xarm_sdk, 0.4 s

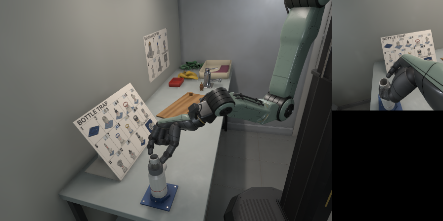R 595 272 188, 45 50 -74, 75 -67 0, 25, tips 21 26 149, 20 86 150, 8 54 76, -13 52 68. Base. Camera 487 779 617, 11 -88 -47, -99 -7 -10
arm.set_servo_cartesian([594.8, 272.0, 188.0, 179.7, -42.2, 48.4])
arm.set_gripper_position(186)
arm.move_thumb(20.7, 25.8, 148.9)
arm.move_index(19.8, 86.2, 149.9)
arm.move_middle(8.1, 54.0, 76.0)
arm.move_ring(-13.4, 52.1, 67.5)
base.move(0.0, 0.0, 0.0)

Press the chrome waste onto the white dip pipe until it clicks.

arm.set_servo_cartesian([586.6, 262.2, 215.0, 179.7, -42.2, 48.4])
arm.set_gripper_position(245)
arm.move_thumb(19.6, 20.4, 148.9)
arm.move_index(19.8, 91.4, 149.9)
arm.move_middle(8.1, 53.0, 87.7)
arm.move_ring(-13.4, 48.9, 78.5)
